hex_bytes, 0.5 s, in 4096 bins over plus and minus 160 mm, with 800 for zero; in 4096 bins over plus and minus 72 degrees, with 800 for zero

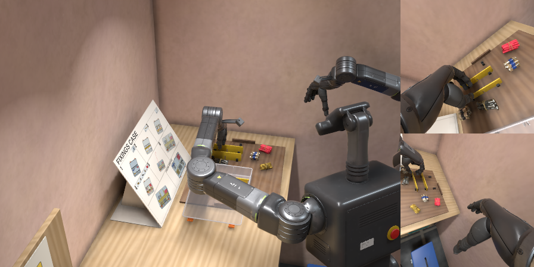R 431 946 1621, 0 100 0, -44 0 90, 96, tips 15 -12 123, 21 106 124, 4 106 125, -13 107 122, -28 104 102. L 72 1139 1655, 0 100 0, -21 0 -98, 14, tips 15 -32 124, 24 -61 125, 7 -61 125, -10 -40 66, -21 -40 59. Camera 1221, -1 55 84, 100 1 0

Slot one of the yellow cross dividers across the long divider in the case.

8008018008008008000008008008008008008008008008008008008008008008007F88028BF7FB803802DB6800800800800800800800800800800800800800800800
